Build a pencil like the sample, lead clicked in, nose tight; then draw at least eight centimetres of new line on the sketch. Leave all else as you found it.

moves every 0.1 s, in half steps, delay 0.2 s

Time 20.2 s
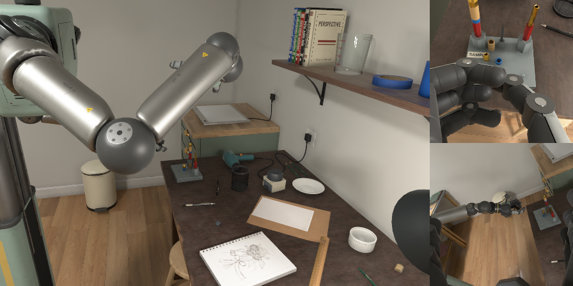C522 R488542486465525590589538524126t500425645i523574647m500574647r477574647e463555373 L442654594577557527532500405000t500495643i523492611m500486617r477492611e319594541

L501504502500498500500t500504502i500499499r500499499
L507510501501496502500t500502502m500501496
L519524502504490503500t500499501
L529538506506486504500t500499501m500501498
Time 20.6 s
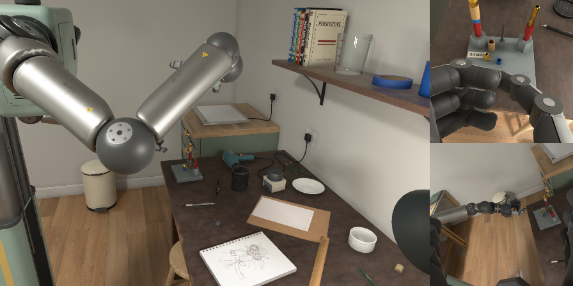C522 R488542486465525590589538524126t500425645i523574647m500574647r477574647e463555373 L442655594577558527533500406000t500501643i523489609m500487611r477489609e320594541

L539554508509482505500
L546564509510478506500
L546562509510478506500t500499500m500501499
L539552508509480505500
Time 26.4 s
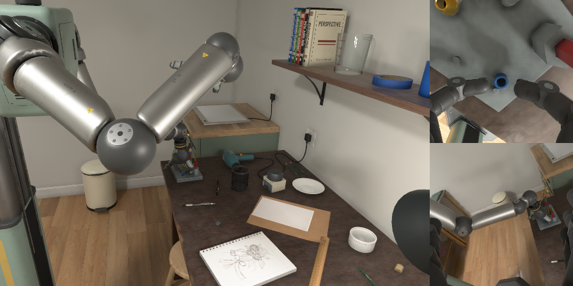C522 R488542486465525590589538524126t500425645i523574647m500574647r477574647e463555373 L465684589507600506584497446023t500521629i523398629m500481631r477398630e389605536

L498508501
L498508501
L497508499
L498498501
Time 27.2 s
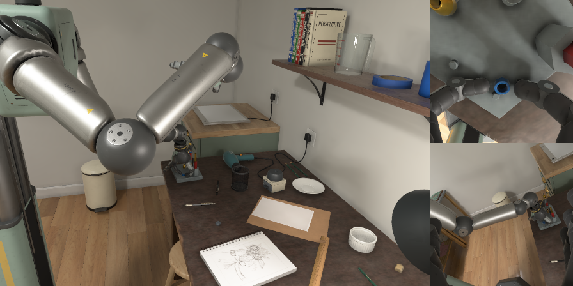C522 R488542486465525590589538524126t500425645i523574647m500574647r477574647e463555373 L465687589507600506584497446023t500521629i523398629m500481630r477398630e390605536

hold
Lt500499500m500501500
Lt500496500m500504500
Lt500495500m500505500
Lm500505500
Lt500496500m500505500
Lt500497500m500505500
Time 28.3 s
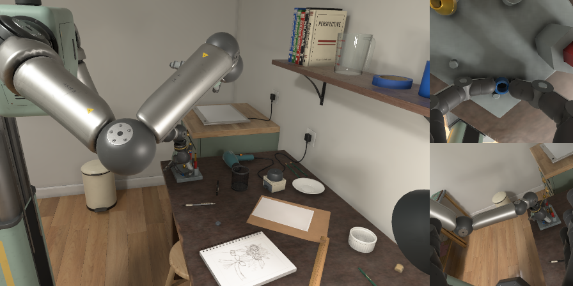C522 R488542486465525590589538524126t500425645i523574647m500574647r477574647e463555373 L465687589507600506584497446012t500517630i523398629m500487631r477398630e390605536

L499502498
Lr500502502
L499502498i500504503
hold
Lr500501501
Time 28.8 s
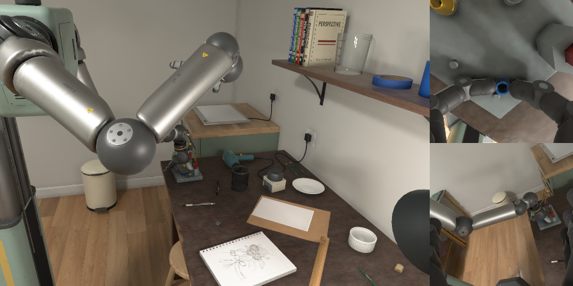C522 R488542486465525590589538524126t500425645i523574647m500574647r477574647e463555373 L465687589507600506584497446012t500517629i523402633m500487630r477401632e390605536

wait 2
L498494501
L499488498
L502474499
L502460499
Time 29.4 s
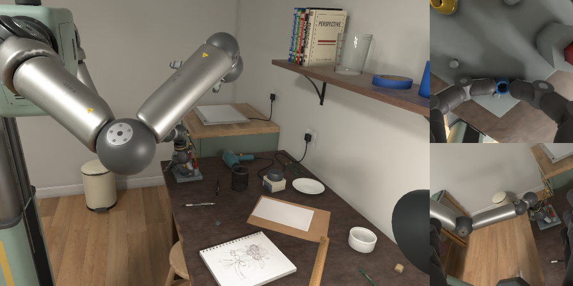C522 R488542486465525590589538524126t500425645i523574647m500574647r477574647e463555373 L465686589507600506584497446012t500517629i523403634m500487631r477402633e390605536

L504442500
L509430500
L514418502
L518416505
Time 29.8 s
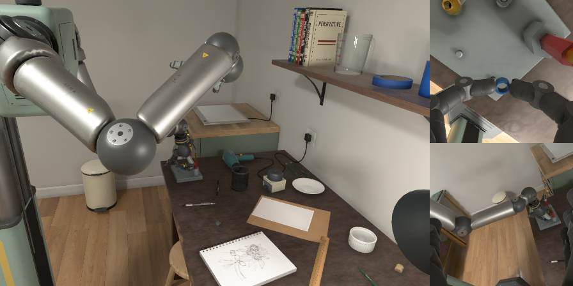C522 R488542486465525590589538524126t500425645i523574647m500574647r477574647e463555373 L466677589507600506584497446012t500517629i523405635m500488631r477402633e388605537

L524424509498498501500
L529432510
L530452512
L533468513
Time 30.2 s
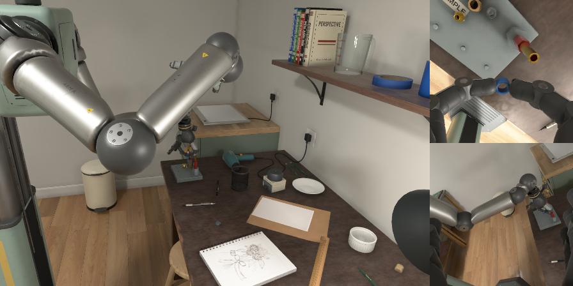C522 R488542486465525590589538524126t500425645i523574647m500574647r477574647e463555373 L471659590507600506585497447012t500517629i523405635m500488631r477402633e389604543

L533490513
L527506509
L516512506
L505512502
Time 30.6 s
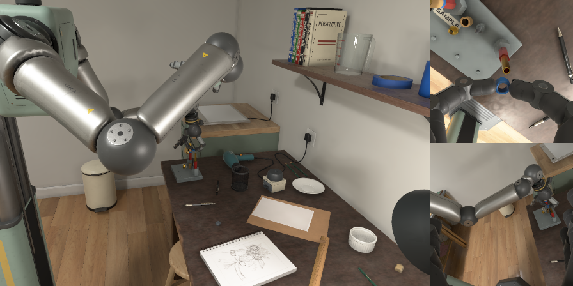C522 R488542486465525590589538524126t500425645i523574647m500574647r477574647e463555373 L479655593507600506585497447012t500517629i523405635m500488631r477402633e396601548

hold
hold
hold
L498500501
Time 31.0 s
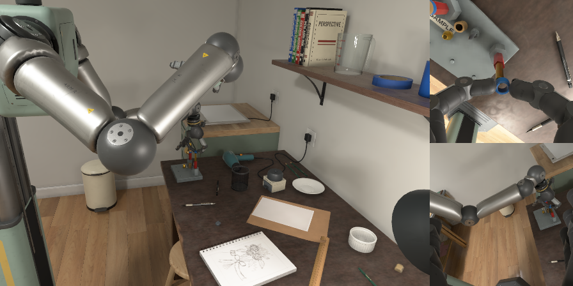C522 R488542486465525590589538524126t500425645i523574647m500574647r477574647e463555373 L480657593507600506585497447012t500517629i523405635m500488631r477402633e399600547

hold
L496502502
L495504503
hold
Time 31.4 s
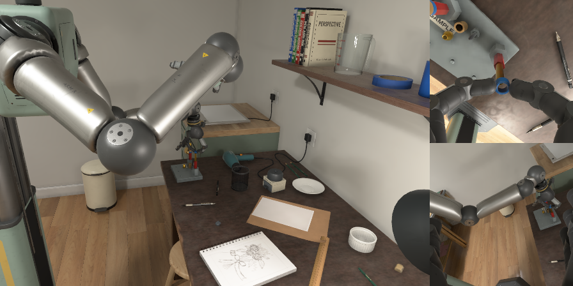C522 R488542486465525590589538524126t500425645i523574647m500574647r477574647e463555373 L480657593507600506585497447012t500517629i523405635m500488631r477402633e399600547

L498502501
L498504501
L498506501
L497506499
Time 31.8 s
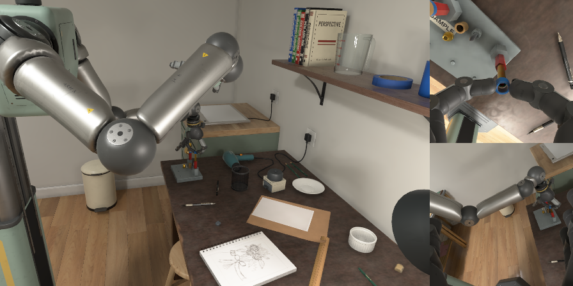C522 R488542486465525590589538524126t500425645i523574647m500574647r477574647e463555373 L480658594507600506584497447012t500517629i523405635m500488631r477402633e399600547

L497506499
L497510499
L498510501
L498508501
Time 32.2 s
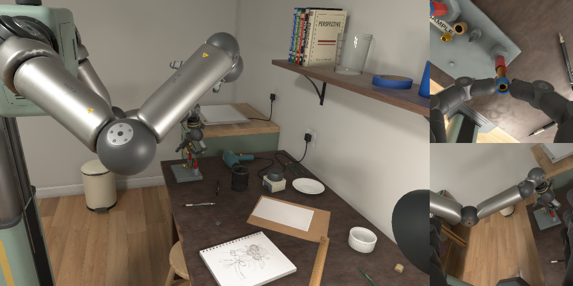C522 R488542486465525590589538524126t500425645i523574647m500574647r477574647e463555373 L480660594507600506585497447012t500517629i523405635m500488631r477402633e399600546

L499508498
L499508498
L497508499
L496508502
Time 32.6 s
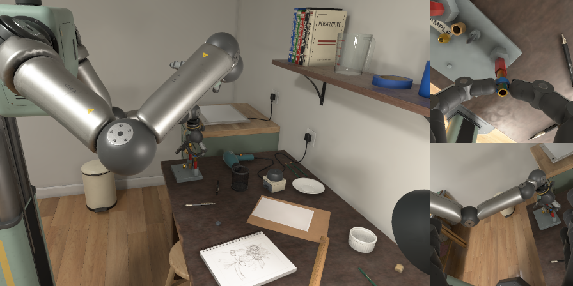C522 R488542486465525590589538524126t500425645i523574647m500574647r477574647e463555373 L480662593507600506585497447012t500517629i523405635m500488631r477402633e399600546

L498510501
L498508501
L498508501
L497510499
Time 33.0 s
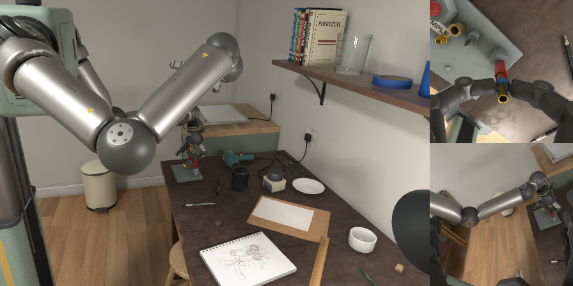C522 R488542486465525590589538524126t500425645i523574647m500574647r477574647e463555373 L480665593507600506585497447012t500517629i523405635m500488631r477402633e400600545

L497510499
L498508501
L498508501
L497508499
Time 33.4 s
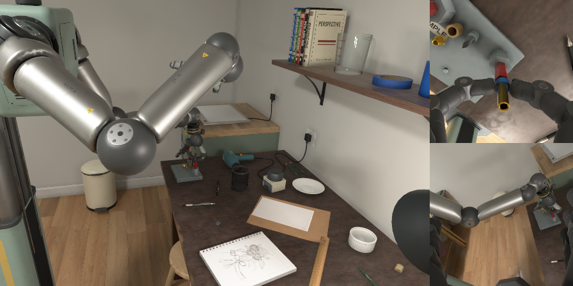C522 R488542486465525590589538524126t500425645i523574647m500574647r477574647e463555373 L480667594507600506585497447012t500517629i523405635m500488631r477402633e400600544

L497506499
hold
hold
hold
hold
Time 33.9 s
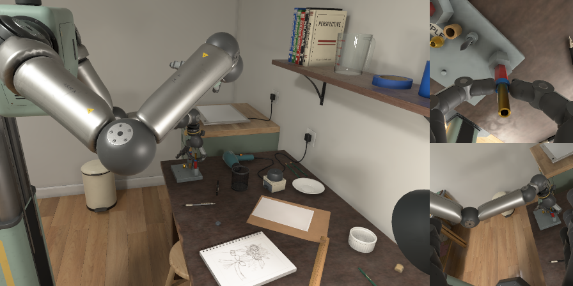C522 R488542486465525590589538524126t500425645i523574647m500574647r477574647e463555373 L480668593507600506585497447012t500517629i523405635m500488631r477402633e401600544

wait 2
Lt500501502m500501501
Lt500510510i500498499m500489510r500499499
Lt500532518i500495496m500466518r500497497
Lt500548516i500494495m500452516r500496496
Lt500546508i500495496m500455507r500496496
Lt500533499i500497498m500472499r500497498
Lt500518497i500496496m500483497r500495496
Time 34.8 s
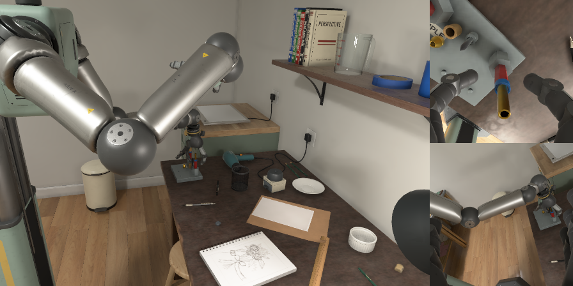C522 R488542486465525590589538524126t500425645i523574647m500574647r477574647e463555373 L480669593507600506585497447065t500541646i523402633m500459648r477402633e401600544

Lr500496496
Lt500503499i500497497r500497497
L496500502500498500500t500498499i500497497m500503499
L495500504500492500500t500494499m500508500
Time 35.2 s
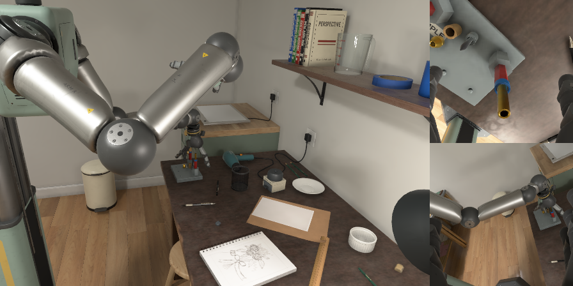C522 R488542486465525590589538524126t500425645i523574647m500574647r477574647e463555373 L480669593507600506585497447126t500574646i523401632m500428647r477399631e401600544

L494500507503480501500t500492499m500510499
L493502512503468501500t500491500m500510500
L490506516503458501500t500490500m500510500
L489506519504452503500t500492500m500511500e515490513
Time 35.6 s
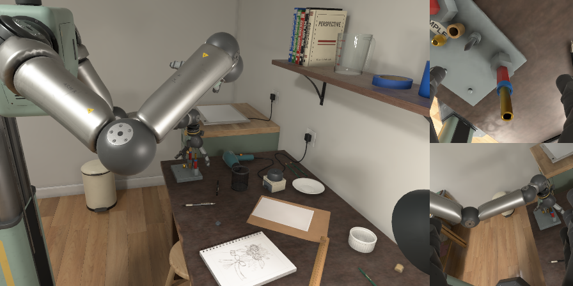C522 R488542486465525590589538524126t500425645i523574647m500574647r477574647e463555373 L480669594506600507588498453117t500568645i523401633m500434647r477400632e401600544

L489504519504450503500t500493500m500511500
L488504521504448503500t500494500m500511500
L488506521504448503500t500494500m500511500
L490506520504448503500t500493499m500512500
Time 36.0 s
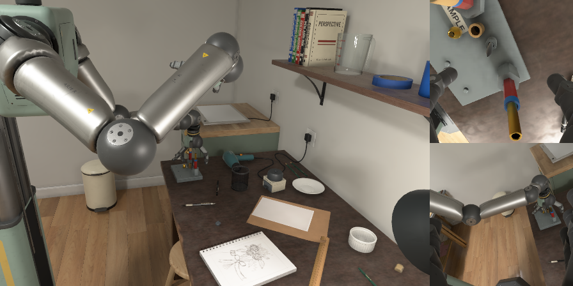C522 R488542486465525590589538524126t500425645i523574647m500574647r477574647e463555373 L478671598501599511599500486094t500559646i523401633m500447647r477400632e404598546

L489506519504448503500t500492499m500512500
L490504516504454503500t500491500m500512500
L491502513504462503500t500491500m500512500
L494500510503474501500t500491500m500512500
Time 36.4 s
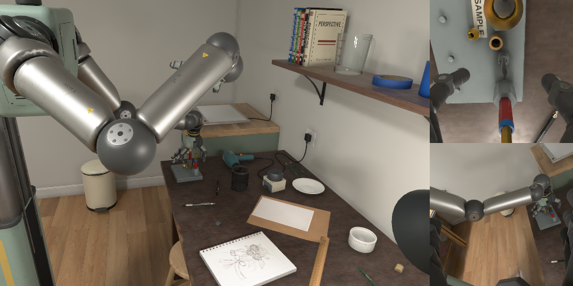C522 R488542486465525590589538524126t500425645i523574647m500574647r477574647e463555373 L475672603495599512596502526074t500552645i523401633m500460647r477400632e410594549

L494500507503486501500t500491500m500512500
Lt500491500m500505500
Lt500490500m500505500
Lt500489500
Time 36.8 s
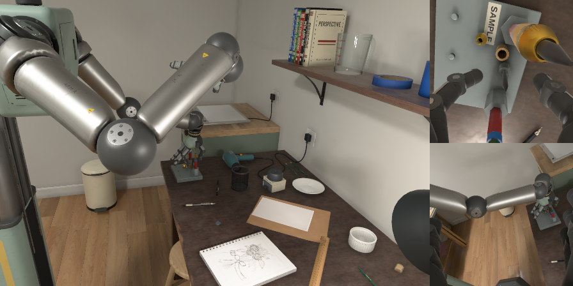C522 R488542486465525590589538524126t500425645i523574647m500574647r477574647e463555373 L474673605491599513589502546050t500542645i523401633m500474647r477400632e414591550

Lt500488500
Lt500488500
Lt500491497i500497497m500514495r500498498
Lt500499500i500496496m500501500r500497497
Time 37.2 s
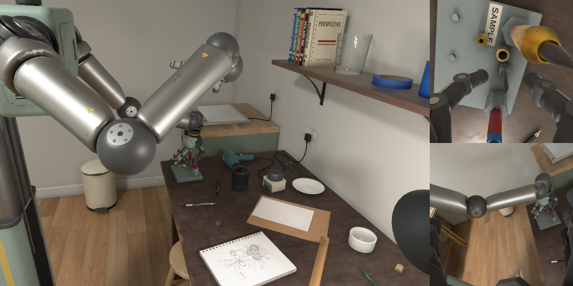C522 R488542486465525590589538524126t500425645i523574647m500574647r477574647e463555373 L474673605490599513589502546035t500531645i523401633m500479647r477400632e414591550

Lt500498500
Lt500498501i500498498r500497498
L496500502
L492506511i500495496m500498500r500496496
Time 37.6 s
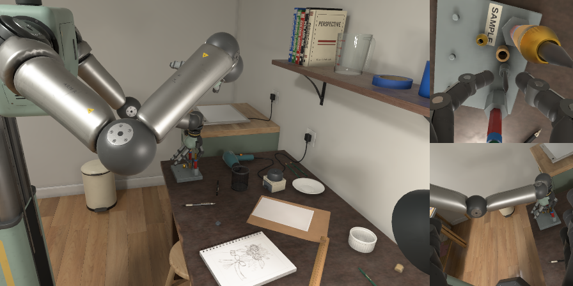C522 R488542486465525590589538524126t500425645i523574647m500574647r477574647e463555373 L474673605490599513589502546024t500525645i523402633m500483646r477401632e414591550

L486512518m500499500r500498498
L485520520497500499500
L488524517
L494520510
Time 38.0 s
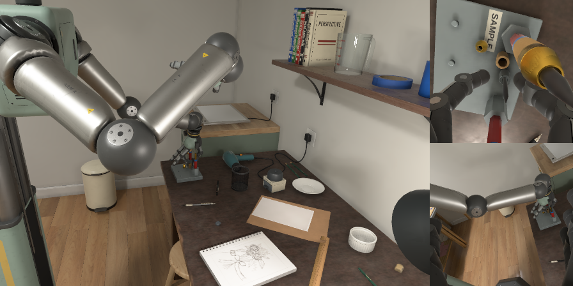C522 R488542486465525590589538524126t500425645i523574647m500574647r477574647e463555373 L473675608490599513589502546025t500522645i523401632m500480647r477398629e414591551

L496516502
hold
hold
Lt500499500m500501500
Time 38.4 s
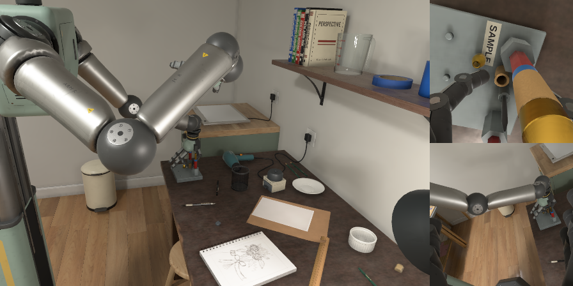C522 R488542487465525590589538524126t500425645i523574647m500574647r477574647e463555373 L472680610491599512589503546025t500522645i523398630m500480647r477398629e415589552

Lt500496500m500504500
Lt500495500m500505500
Lt500495500m500505500
Lt500495500m500505500
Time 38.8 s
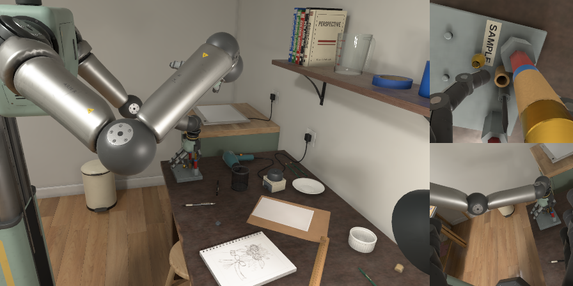C522 R488542486465525590589538524126t500425645i523574647m500574647r477574647e463555373 L472680610491599512589503546021t500520645i523398630m500482647r477398629e415589552

Lt500495500m500505500
Lt500495500m500502500
Lt500498499m500505498r500501501
Lt500495497i500502502m500510495r500506505
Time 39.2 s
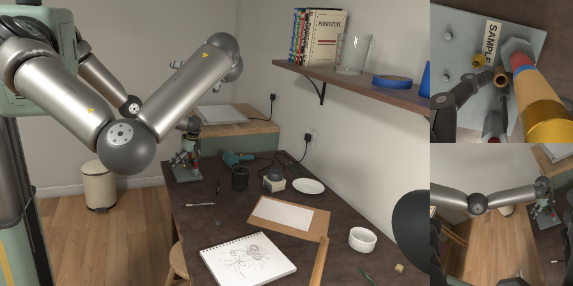C522 R488542486465525590589538524126t500425645i523574647m500574647r477574647e463555373 L472680610491599512589503546013t500516645i523398630m500486647r477398629e415589552

Lt500495497i500506505m500511495
Lt500493497i500508507m500511496r500506505
Li500508506m500510497r500506505
Li500507505r500506505
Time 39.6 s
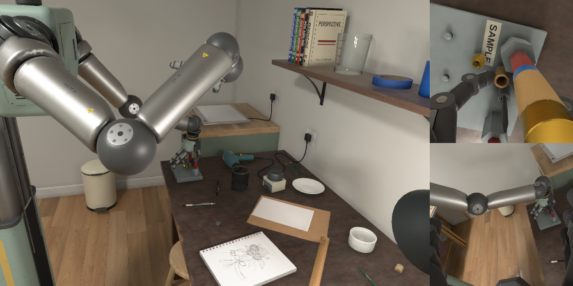C522 R488542486465525590589538524126t500425645i523574647m500574647r477574647e463555373 L472680610491599512589503546011t500516645i523402633m500487646r477402633e415589552

L497498499r500507505
hold
Li500499499
Lr500504502
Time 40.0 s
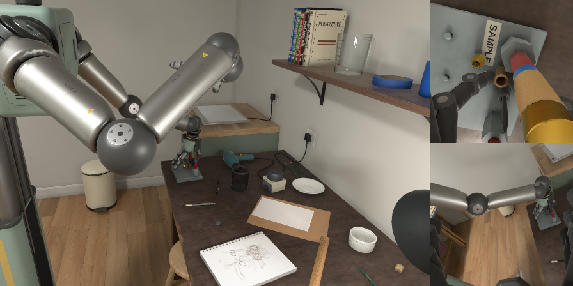C522 R488542486465525590589538524126t500425645i523574647m500574647r477574647e463555373 L472680610491599512589503546011t500515645i523413641m500487647r477409639e415589552

Lr500504502
L495496498r500505503
Lr500505502
L497498499
hold
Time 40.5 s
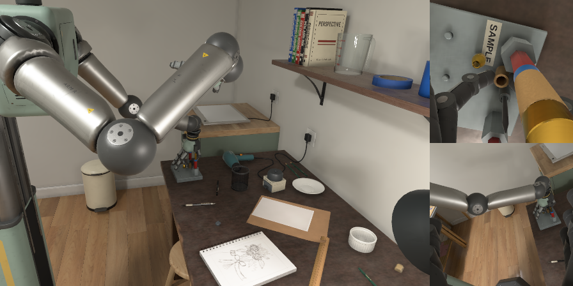C522 R488542486465525590589538524126t500425645i523574647m500574647r477574647e463555373 L471680610491599512589503546011t500515645i523416643m500487647r477415642e415590552

Lr500504502
L497496499
L497490499e496502502
L497478499
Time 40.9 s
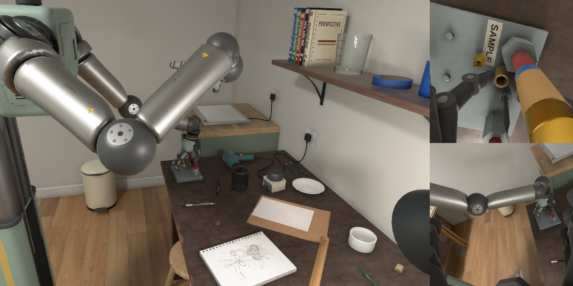C522 R488542486465525590589538524126t500425645i523574647m500574647r477574647e463555373 L471680610491599512589503546011t500515645i523416643m500487647r477420644e415590552

L496462500
L496444497500498500500
L495426494
L498412487
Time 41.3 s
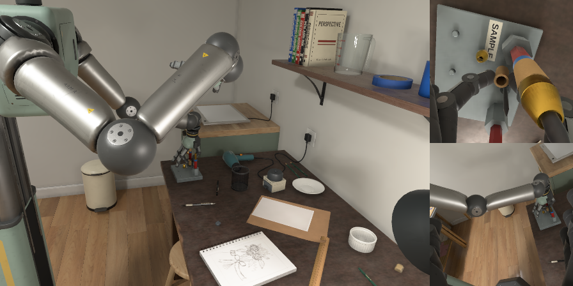C522 R488542486465525590589538524126t500425645i523574647m500574647r477574647e463555373 L471674609491599512589503546011t500515645i523416643m500487647r477422645e413591552

L508414474500500500500e479500539
L515420462
L522432452
L528450451e504486522
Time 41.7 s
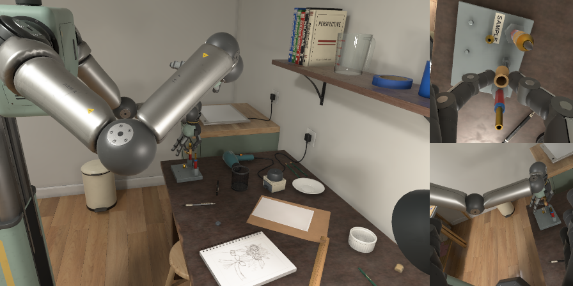C522 R488542486465525590589538524126t500425645i523574647m500574647r477574647e463555373 L473656605491599513588502547011t500515645i523416643m500487647r477422645e408593557

L529472453
L521492461
L512506474
L504510489
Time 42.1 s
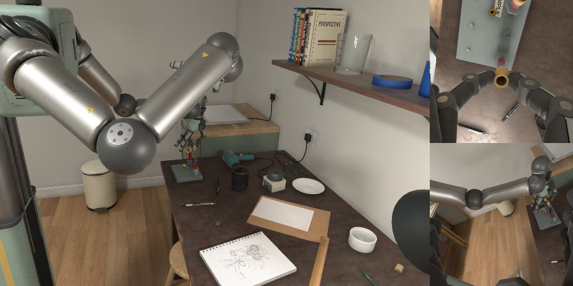C522 R488542486465525590589538524126t500425645i523574647m500574647r477574647e463555373 L479648595490599513588503547011t500515645i523416643m500487647r477422645e407591563

L498506496
hold
hold
L498498501
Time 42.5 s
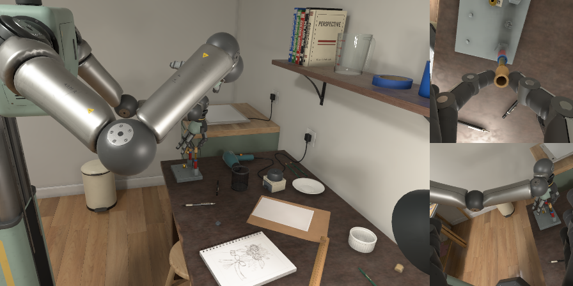C522 R488542486465525590589538524126t500425645i523574647m500574647r477574647e463555373 L480649592490599512588503547011t500515645i523416643m500487647r477422645e409591560

hold
L498500501
L496502502
L495502503
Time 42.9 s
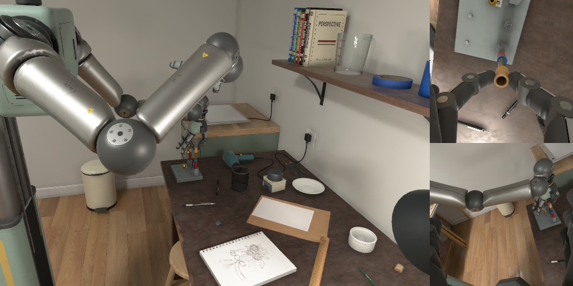C522 R488542486465525590589538524126t500425645i523574647m500574647r477574647e463555373 L480649593490599512588503547011t500515645i523416643m500487647r477422645e409591560

L495502503
L496502500
L497504499
L497504499
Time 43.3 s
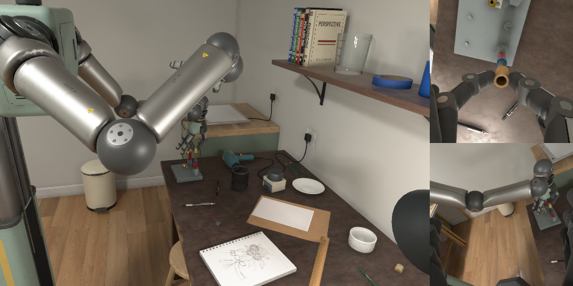C522 R488542486465525590589538524126t500425645i523574647m500574647r477574647e463555373 L480650593490599512588503547011t500515645i523416643m500487647r477422645e409591559

L497504499
L497508499
L497510499
L496508502
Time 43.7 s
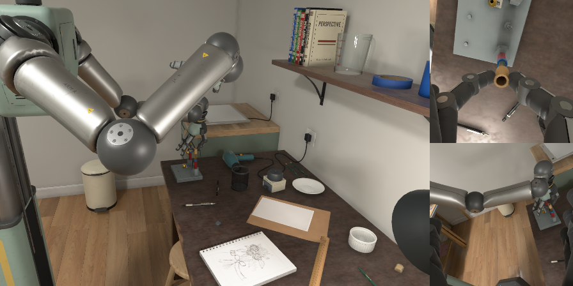C522 R488542486465525590589538524126t500425645i523574647m500574647r477574647e463555373 L480652593490599512588503547011t500515645i523416643m500487647r477422645e409592558

L496508500
L497510499
L497510499
L498508501
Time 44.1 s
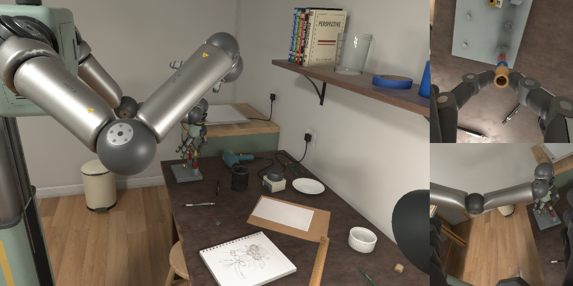C522 R488542486465525590589538524126t500425645i523574647m500574647r477574647e463555373 L480654593490599512588503547011t500515645i523416643m500487647r477422645e410592556

L498508501
L497508499
L497508499
L496508500
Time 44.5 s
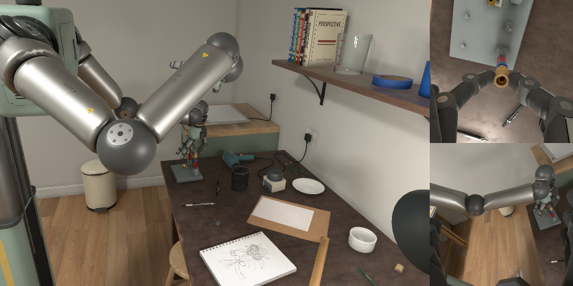C522 R488542486465525590589538524126t500425645i523574647m500574647r477574647e463555373 L480657593490599512588503547011t500515645i523416643m500487647r477422645e410592554

L496508502
L498508501
L499504498
L497502499
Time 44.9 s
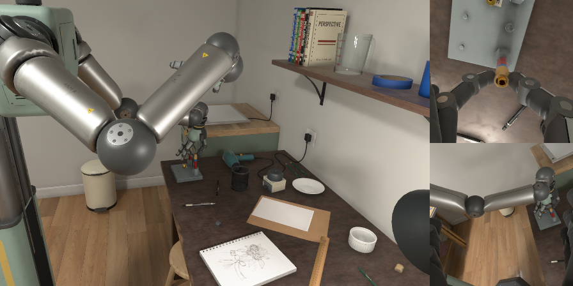C522 R488542486465525590589538524126t500425645i523574647m500574647r477574647e463555373 L480659593491599512588503547011t500515645i523416643m500487647r477422645e411593552

L497498499
L496498500
L496498502
hold
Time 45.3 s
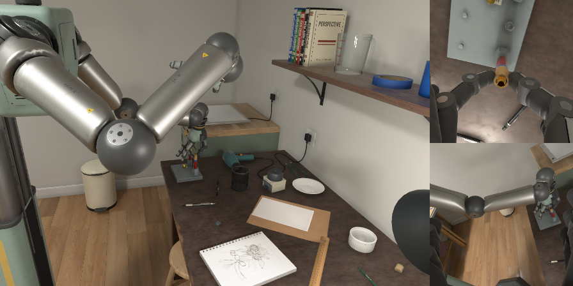C522 R488542486465525590589538524126t500425645i523574647m500574647r477574647e463555373 L480659593491599512588503547011t500515645i523416643m500487647r477422645e411592552

hold
hold
Lt500495499i500496497m500508497
Lt500498500i500498499m500503499
Lt500501500i500499500m500499500
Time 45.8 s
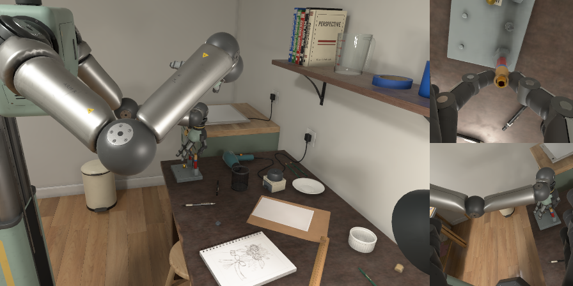C522 R488542486465525590589538524126t500425645i523574647m500574647r477574647e463555373 L480659593491599512588503547011t500515645i523416643m500487647r477422645e411592552

hold
Lm500499500
Lt500501500m500499500
Lt500503500i500497498m500497500r500495498
Lt500507500i500493495m500494500r500490495
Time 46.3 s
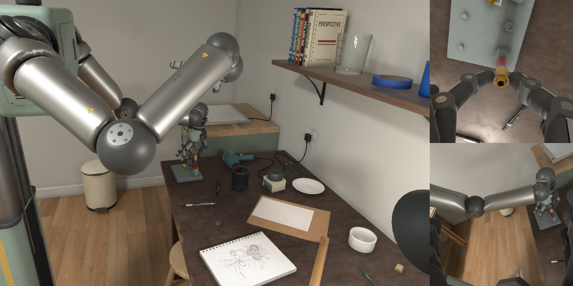C522 R488542486465525590589538524126t500425645i523574647m500574647r477574647e463555373 L480659593491599512588503547014t500517645i523416643m500485647r477422645e411592552

Lt500505500i500489493r500486492
Lt500503500i500487491m500497500r500486492
Li500489492r500487491
Li500493494r500489492
